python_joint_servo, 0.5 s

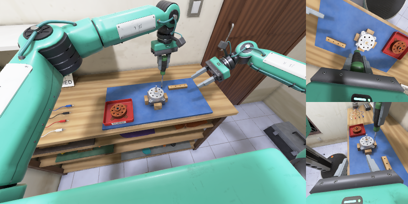R joints 78 77 -76 108 -42 68 -68, 509 -295 201, -1 82 -58, 100 0 0, 58. L joints 103 -6 -90 62 -78 94 -98, 611 -152 233, 0 -1 -100, -23 97 0, 29. Torso joints 562. Base. Head -10 50. Camera 131 -17 548, 63 -11 -77, -17 -98 0
right.servo_j([1.359, 1.342, -1.318, 1.889, -0.742, 1.179, -1.191])
right.gripper.move(0.058)
left.servo_j([1.796, -0.105, -1.572, 1.089, -1.358, 1.644, -1.702])
left.gripper.move(0.029)
torso.move(0.562)
base.move(0.000, 0.000, 0.000)
head.move(-0.175, 0.871)

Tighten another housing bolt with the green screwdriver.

left.servo_j([1.833, -0.107, -1.631, 1.090, -1.303, 1.607, -0.493])
left.gripper.move(0.000)
